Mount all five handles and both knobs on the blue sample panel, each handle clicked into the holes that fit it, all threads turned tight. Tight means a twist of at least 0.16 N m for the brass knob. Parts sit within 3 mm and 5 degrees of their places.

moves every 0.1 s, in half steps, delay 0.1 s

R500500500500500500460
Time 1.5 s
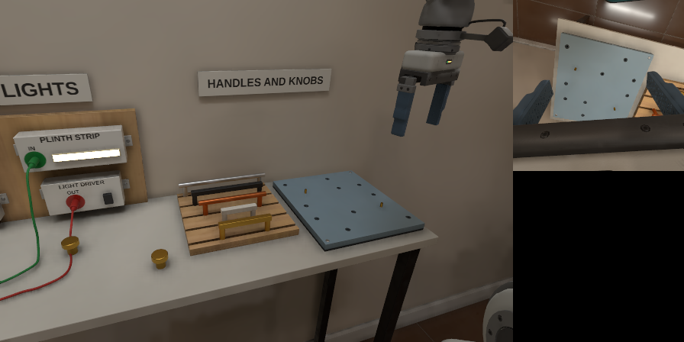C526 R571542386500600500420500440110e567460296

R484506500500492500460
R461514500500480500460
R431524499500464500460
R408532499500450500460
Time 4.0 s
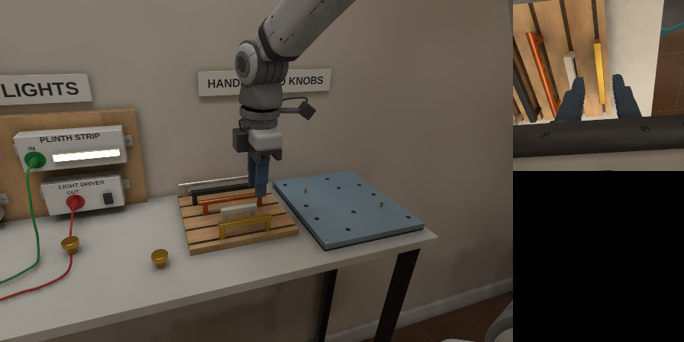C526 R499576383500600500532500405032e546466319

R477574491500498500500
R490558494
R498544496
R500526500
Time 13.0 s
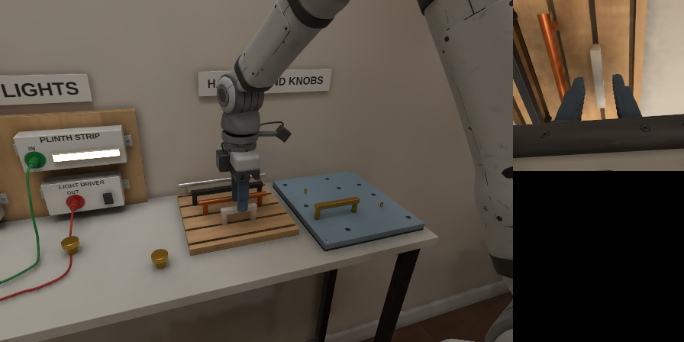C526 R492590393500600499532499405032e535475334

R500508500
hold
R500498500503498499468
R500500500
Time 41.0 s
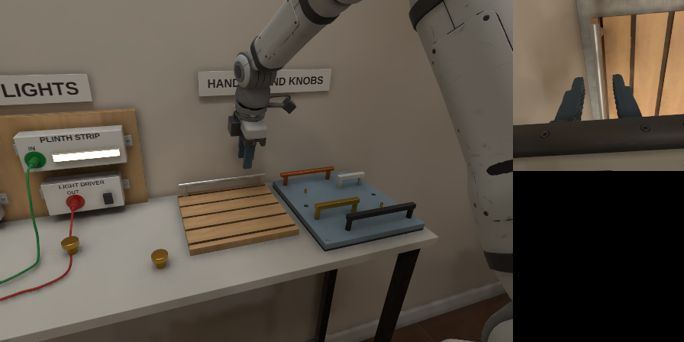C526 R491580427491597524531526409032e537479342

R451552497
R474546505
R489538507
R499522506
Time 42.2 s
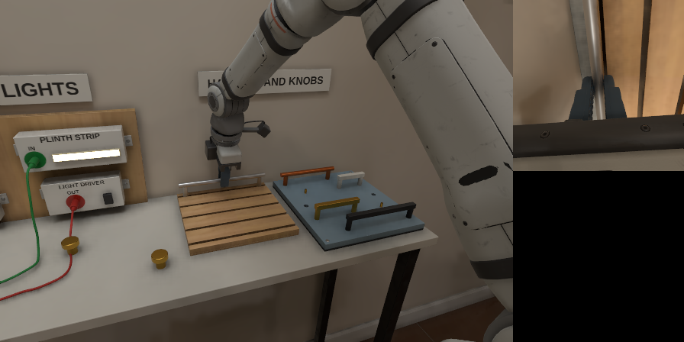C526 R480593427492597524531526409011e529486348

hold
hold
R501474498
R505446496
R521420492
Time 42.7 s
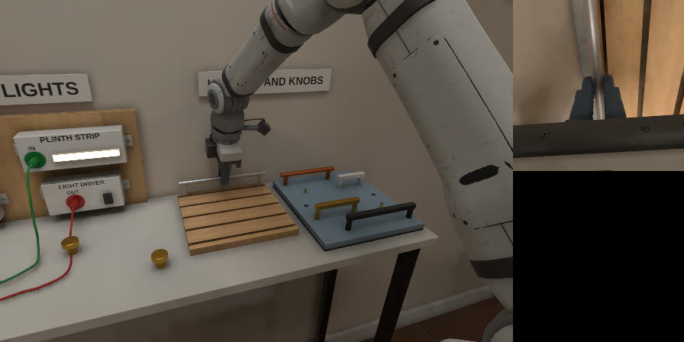C526 R480590426492597524531526409011e529486347

R542416488
R574440485
R600470484
R614492488
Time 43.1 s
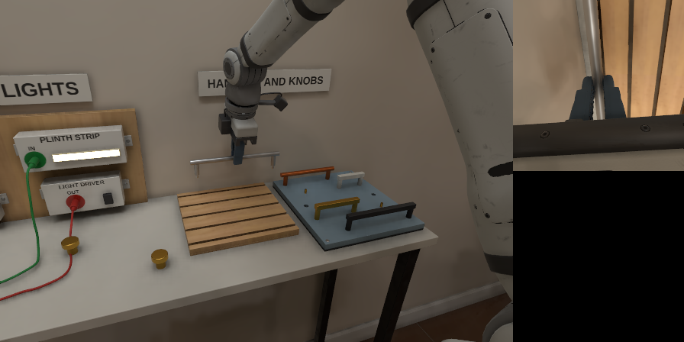C526 R491576424491597525531526409011e537478340

R615498486
R613500485
R615498486
R614498488
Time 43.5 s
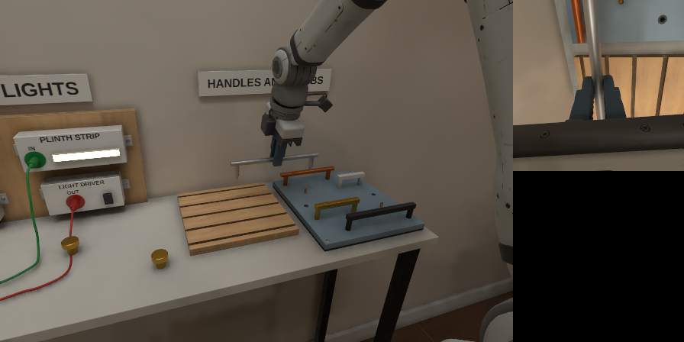C526 R515576421491597525531526409011e548471334

R614498488
R612500487
R612502487
R602520488
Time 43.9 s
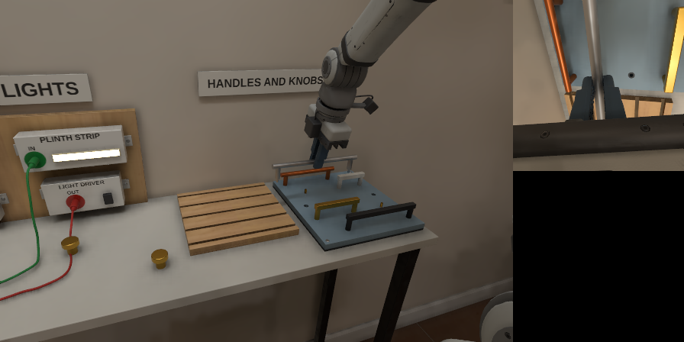C526 R538576419491597524531526409011e558468330

R587540490
R552552494
R523546497
R504526498503500499500
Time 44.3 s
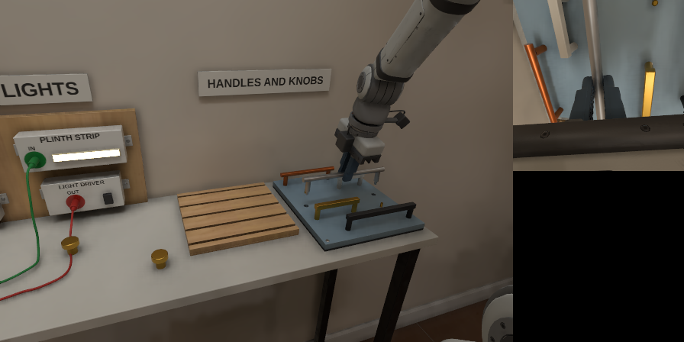C526 R553584417491597524531526409011e564468331

hold
R500500500
hold
hold
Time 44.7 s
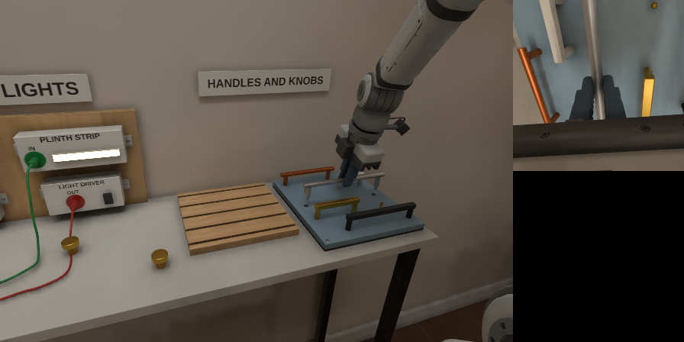C526 R553587417491596525531527409011e564469333

R498508499
R497518501
R499520502
R499516502
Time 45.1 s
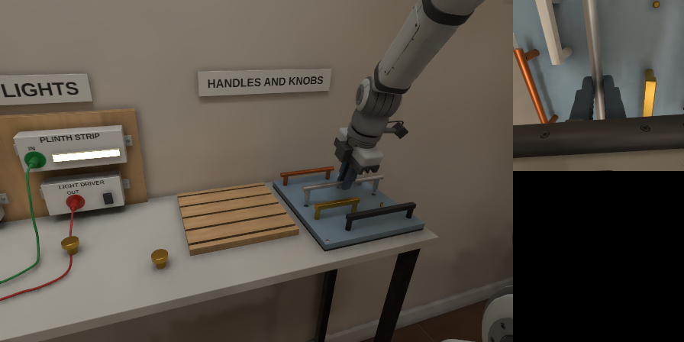C526 R553589418492596525531527409011e563470334

R501514498
R500514500
hold
R500502500
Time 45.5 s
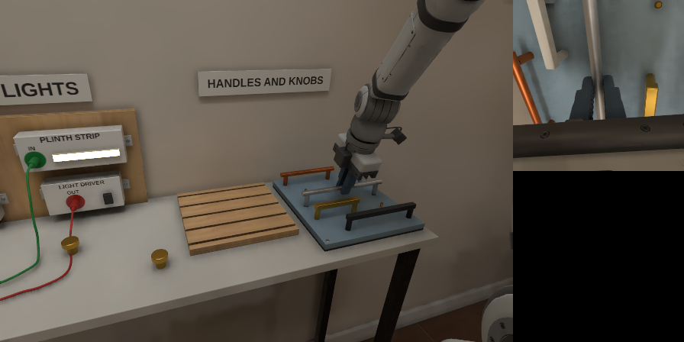C526 R553592418491596525531527409011e563471336

hold
hold
R500500500500500500511
R500498500
hold
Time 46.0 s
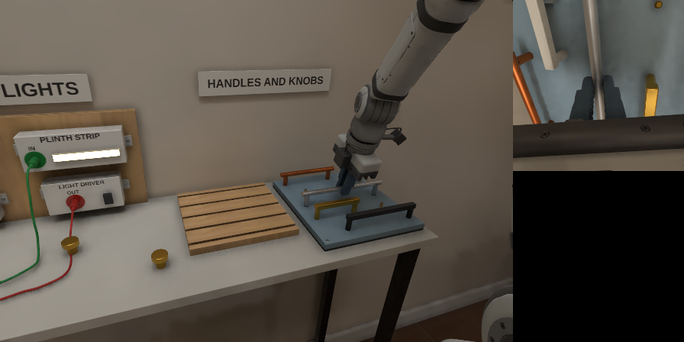C526 R553592418491596525531527409011e563471337

hold
R501490498
R500474496
R500470496500500500478
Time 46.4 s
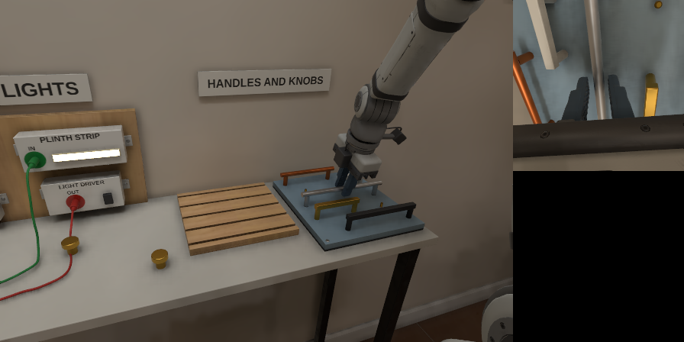C526 R553592418491596525532527409022e563470336

hold
hold
R502500501
hold
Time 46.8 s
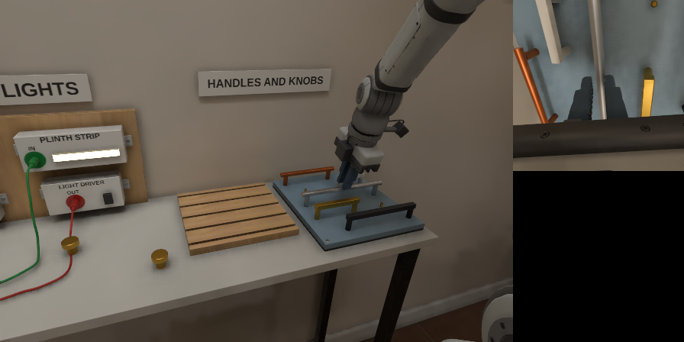C526 R553588417491596525531527409009e564469333

hold
R500506500
R498516499
R498522499
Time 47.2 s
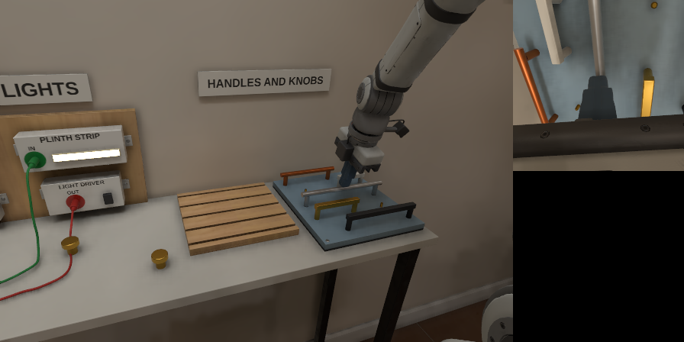C526 R553588417491596525532527409000e564469334

R500522500
R500526500
hold
R500518500
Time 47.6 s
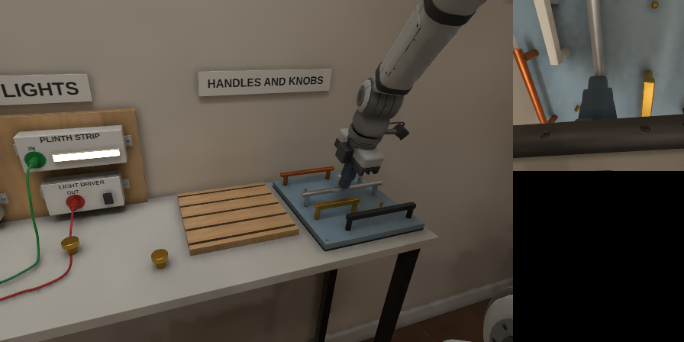C526 R553589417491596526531528409000e564469334

R500502500
R500494500
hold
hold
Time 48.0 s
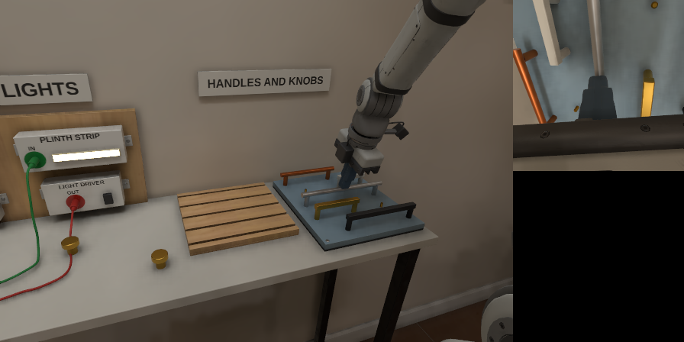C526 R553589417491596525532527409000e564469334

hold
R499476495
R495456485498500499540
R467452469498500499540
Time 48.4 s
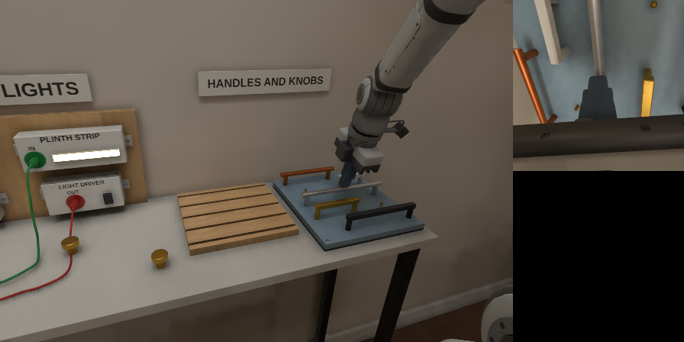C526 R553587417491596525531526409000e564469332

R436468455494500499540
R412484448492500498534
R404494446492500498500
R403498448494500499500
